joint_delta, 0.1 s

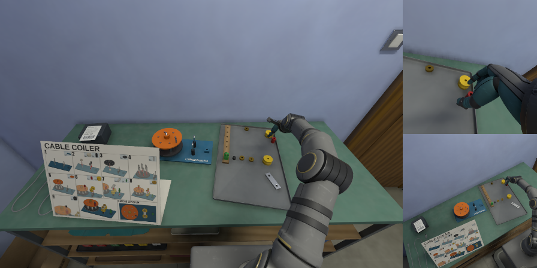R joints 39 55 26 60 -17 28 24, 670 -220 89, 20 28 -94, 82 -58 0, 25, tips 13 13 105, 12 65 106, 5 36 62. Torso joints 517. Base. Camera 23 156 676, 74 -1 -68, -2 -100 0

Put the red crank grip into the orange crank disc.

R492528443465500488559501t500499500i500500500m500500500 B500500500
